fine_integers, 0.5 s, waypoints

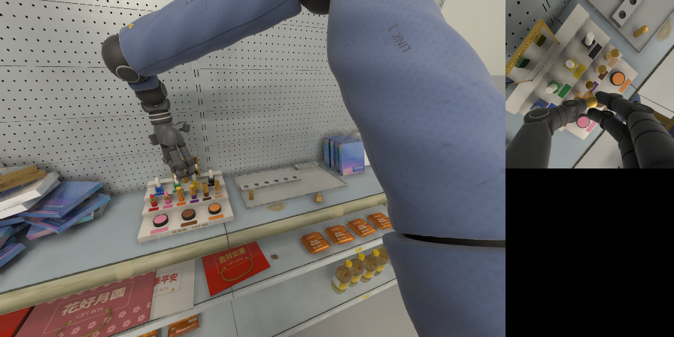R 700 48 159, -6 -11 -99, -81 -58 12, 5, tips 0 -15 175, 15 18 179, -15 6 175. Base. Head -18 28. Camera 143 -31 451, 84 -27 -47, -31 -95 0
70010,4751,15878,26821,-13723,-48,477,0,-1535,17548,1517,1764,17860,-1517,619,17461,0,0,0,-3157,4873

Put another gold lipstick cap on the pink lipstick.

70709,12406,13756,26764,-13697,-84,0,0,-602,17155,1517,226,17265,-1517,670,17463,-2,19,1,-3150,4873
